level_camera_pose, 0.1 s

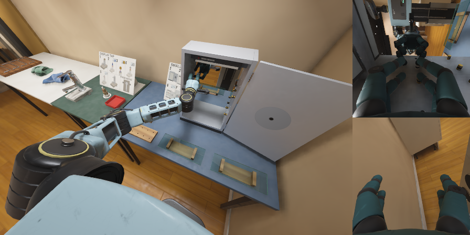R 137 865 -306, -26 40 -88, -78 46 43, 112, tips 19 -66 131, 19 66 131, -19 66 131, -19 -66 131. L 107 364 613, 28 0 96, 1 100 -1, 22, tips 19 19 131, 19 -19 131, -19 -19 131, -19 20 131. Base. Camera 1479, -1 76 65, 100 1 0
R534716173474540412422546543112t500500500i500500500m500500500r500500500 L527591403528500596501600499022t500500500i500500500m500500500r500500500 B500500500

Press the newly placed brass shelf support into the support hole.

R534716174475540412422546543112 L523591405526500596500600500022m500501500r500498500
